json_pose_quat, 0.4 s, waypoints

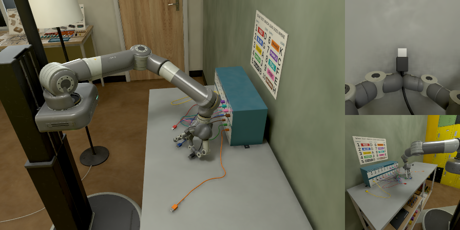R 609 -40 16, -22 -13 -97, -56 83 2, 0, tips 0 -11 159, 30 122 159, 0 9 161, -30 122 160. Base. Camera 510 -1015 893, 0 83 -55, 100 -4 -5
{"arm": {"position": [0.609, -0.040, 0.016], "rotation": [0.125, 0.291, -0.948, 0.028], "gripper": 0.000, "thumb": [0.000, -0.011, 0.159], "index": [0.030, 0.122, 0.159], "middle": [0.000, 0.009, 0.161], "ring": [-0.030, 0.122, 0.160]}, "base": [0.000, 0.000, 0.000]}

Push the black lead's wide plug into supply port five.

{"arm": {"position": [0.609, -0.040, 0.024], "rotation": [0.126, 0.292, -0.948, 0.031], "thumb": [0.000, 0.004, 0.148], "index": [0.030, 0.109, 0.169], "middle": [0.000, -0.016, 0.143], "ring": [-0.030, 0.109, 0.169]}}
